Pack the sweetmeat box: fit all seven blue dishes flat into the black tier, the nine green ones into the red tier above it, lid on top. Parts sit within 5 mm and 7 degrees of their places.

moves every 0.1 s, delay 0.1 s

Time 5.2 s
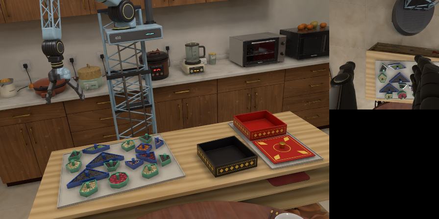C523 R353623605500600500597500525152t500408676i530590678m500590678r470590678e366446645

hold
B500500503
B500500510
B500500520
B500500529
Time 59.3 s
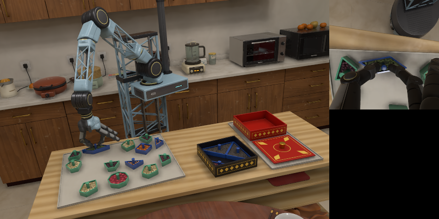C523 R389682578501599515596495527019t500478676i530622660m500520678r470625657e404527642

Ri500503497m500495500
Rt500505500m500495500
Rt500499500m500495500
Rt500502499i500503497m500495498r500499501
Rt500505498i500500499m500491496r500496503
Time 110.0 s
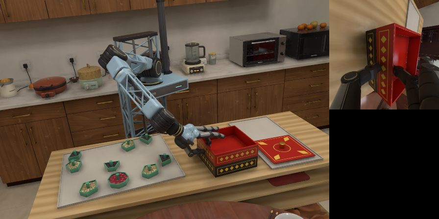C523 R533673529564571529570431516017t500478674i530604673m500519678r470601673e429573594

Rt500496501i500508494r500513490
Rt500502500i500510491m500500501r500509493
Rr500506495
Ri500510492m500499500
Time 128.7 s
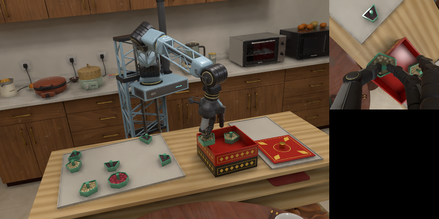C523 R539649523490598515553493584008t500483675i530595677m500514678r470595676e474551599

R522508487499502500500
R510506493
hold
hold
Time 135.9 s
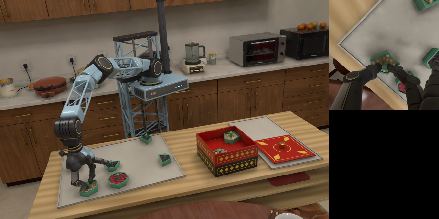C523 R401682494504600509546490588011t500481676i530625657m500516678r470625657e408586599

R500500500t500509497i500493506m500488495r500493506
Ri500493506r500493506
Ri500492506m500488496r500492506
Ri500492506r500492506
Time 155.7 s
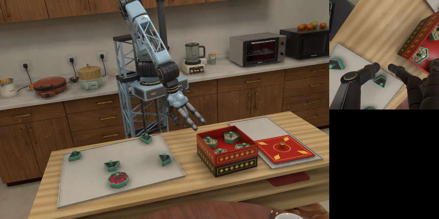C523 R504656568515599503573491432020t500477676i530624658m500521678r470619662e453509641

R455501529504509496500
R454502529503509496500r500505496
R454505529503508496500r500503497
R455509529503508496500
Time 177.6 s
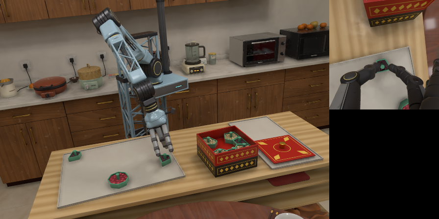C523 R486672541529595490499490401021t500477676i530625657m500521678r470625657e420533624

R498512500500501500500
R500504500
hold
hold
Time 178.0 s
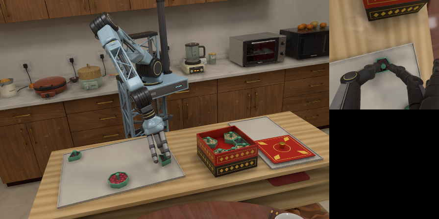C523 R485676540529595490498490401021t500477676i530625657m500521678r470625657e419535622

R499506500
R498512500
R499515500
R500513500
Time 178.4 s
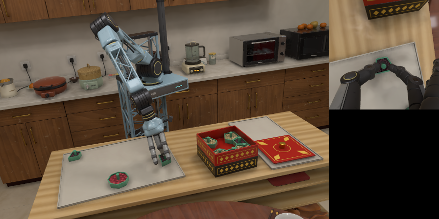C523 R484679541529595490498490400021t500477676i530625657m500521678r470625657e419536621

R500508500
R500503500
hold
Rt500503500m500497500
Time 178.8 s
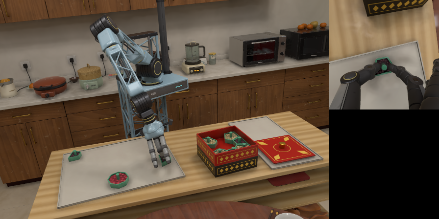C523 R484682540529595490498490400021t500477676i530625657m500521678r470625657e419538620

Rt500504500m500495500
hold
Rt500504500m500495500
Rt500504500m500500501
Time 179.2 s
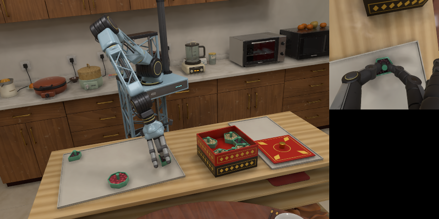C523 R484683540529595490498490400014t500481675i530625657m500518678r470625657e420538619

Rm500501500
Rt500499500m500498499
Rt500501499i500498502m500493497r500497502
Ri500493506m500491497r500493506
Rm500493498r500493506
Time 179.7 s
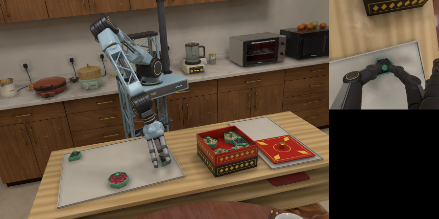C523 R484683540529595490498490401011t500483675i530624658m500517678r470623658e420538619

Rt500502499i500492506r500492506
Ri500492506r500492506
Rt500502500i500492505m500496499r500492505
Ri500494504r500495504
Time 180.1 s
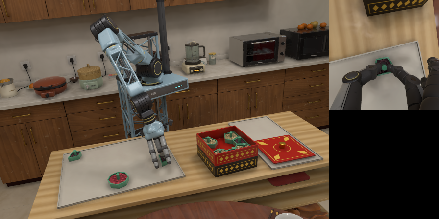C523 R484683540529595490498490401010t500482675i530613666m500516678r470612666e420538619

Rr500497502
R500494500
R500483500
R502469500500501500500
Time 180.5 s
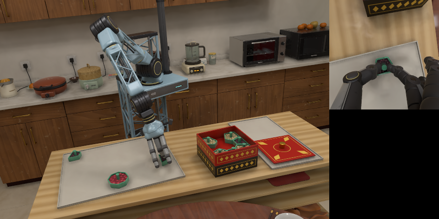C523 R484681540529595490498490401010t500482676i530610668m500516678r470609668e420538620

R504458501500503500500
R511453502500507500500e512472523
R520454504500512500500
R529462506500516500500
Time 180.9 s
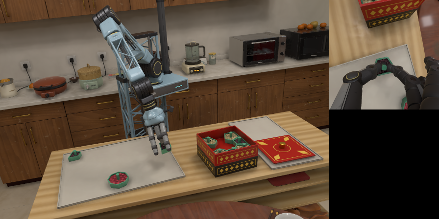C523 R487663541528595487490490401010t500482676i530610668m500516678r470609668e422528628

R532472506500518500500
R532481506500519500500t500504499m500495498
R531487506500519500500i500498501r500499501
R532490506500518500500r500498501
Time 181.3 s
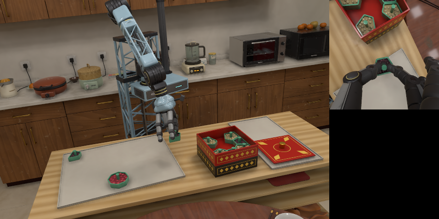C523 R502651544523595479460490409010t500483676i530609668m500516678r470609668e444513638

R530493506500518500500i500498502m500494498e534489507
R528496505500517500500
R527497505500516500500
R528498505500516500500r500499501
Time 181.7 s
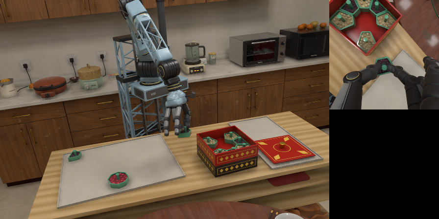C523 R513650546518595475440490421010t500483676i530608670m500516678r470607670e455510640

R527499505500516500500
R525499504499515501500i500501499
R526499505499515501500
R527500505500515500500
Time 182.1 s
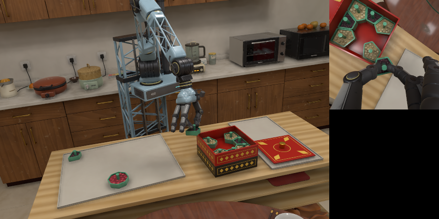C523 R525649549510595471421490439010t500483676i530608670m500516678r470607670e474507644

R526500505500516500500i500499501m500495498
R527500505500517501500e532502503
R529500505500517501500
R530500505500518501500i500501499
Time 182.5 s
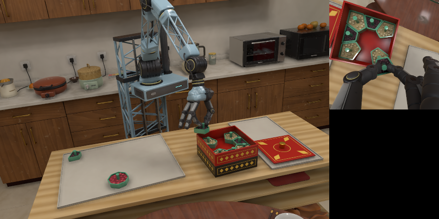C523 R536649551504595470410490458010t500483676i530608670m500516678r470606670e484508646

R531500505499518500500
R531501506499518500500
R528502505500517501500i500499500
R523505503500514501500
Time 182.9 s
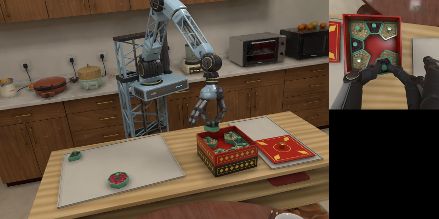C523 R548650554495595469402490484010t500483676i530608669m500516678r470606670e498510647

R517507502500510500500
R509505502499505500500
hold
R501500501500500500500
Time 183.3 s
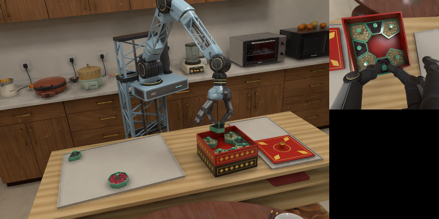C523 R554652555491595470401489497010t500483676i530607670m500516678r470606670e507513647

hold
hold
R499501499501500499500
R497504498502500497500
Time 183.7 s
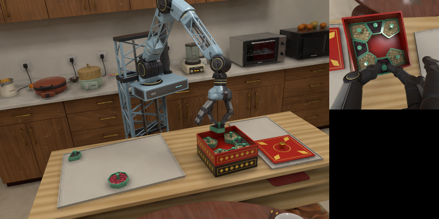C523 R554652555491595470401490497010t500483676i530607670m500516678r470606670e507513647

R497511498
R499517499
R501519500
R500518500e503507491
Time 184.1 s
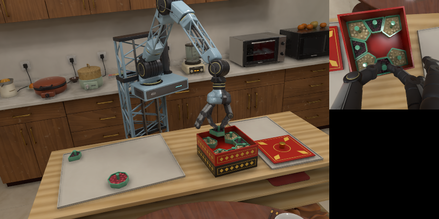C523 R554658554493596472400492496010t500483676i530607670m500516678r470606670e507515644

R499515500
R499513500
R500513501
R500512501
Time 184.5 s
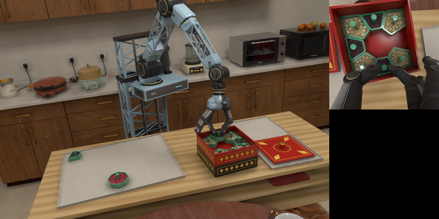C523 R554664554493596472400492496010t500483676i530607670m500516678r470606670e509518641

R500508500
hold
hold
hold
R500499500m500496499
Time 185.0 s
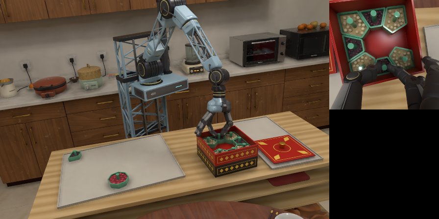C523 R554667554493596472400492496010t500483676i530607670m500516678r470606670e510519640

Rt500501500m500498500
R500497500t500499500m500501500
R500494500
R500486500t500499500
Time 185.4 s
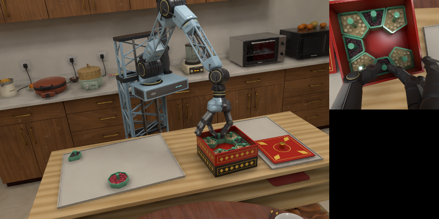C523 R554666554493596472400492497012t500482676i530607670m500517679r470606670e510519640

R497479500501501500500t500499500m500501500
R483477501502504500500t500497500i500505497m500503500r500505497
R468481503504507500500t500495500i500511493m500504500r500511492
R456487504505510500500t500496500i500513491r500514490
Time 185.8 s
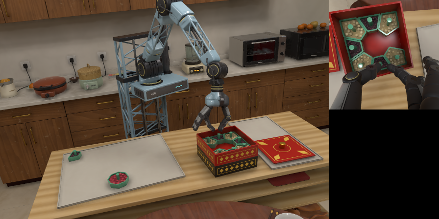C523 R549658555492596474400492500015t500480676i530609669m500518678r470609669e506515643

R449493503506512499500i500511491r500512491e473492500
R446497503506513499500i500508494r500508494e472494498
R445499504507513499500i500505496r500504496e475495497
R447499504507512499500r500502498e477496497
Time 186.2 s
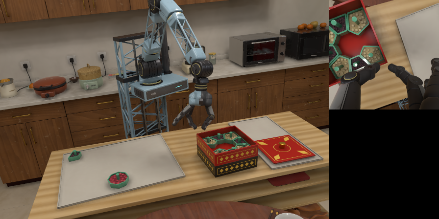C523 R527655556490598483402493518020t500477676i530623659m500521678r470623659e495511644

R447500504506512499500i500501499r500501499e477497497
R445500504506513499500r500505496e477498497
R445500504506513499500e477498496
R446500504506512498500r500502498
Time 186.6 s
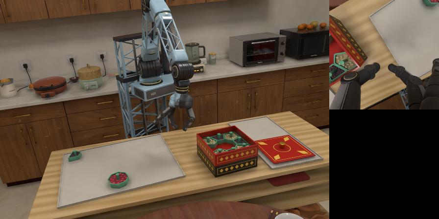C523 R504655557489599494407492535021t500477676i530624657m500521678r470624658e485509643

R446500504506512498500
R446500504506513498500
R446500504506513497500
R445500504505512497500
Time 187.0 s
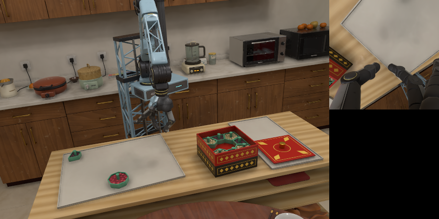C523 R481655558493600505415491552021t500477676i530624657m500521678r470624657e475509641

R445500504505512497500e473504495
R446501504505513496500
R445501504505513496500
R446500505505512496500
